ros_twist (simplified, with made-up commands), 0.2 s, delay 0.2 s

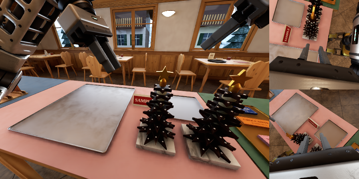R 463 -132 1131, 37 52 -77, 81 -58 0, 38. L 357 128 1079, -1 -50 -87, -100 2 0, 32. Base. Camera 130 19 1132, 87 19 -45, 21 -98 0

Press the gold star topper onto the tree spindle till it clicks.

finished: true
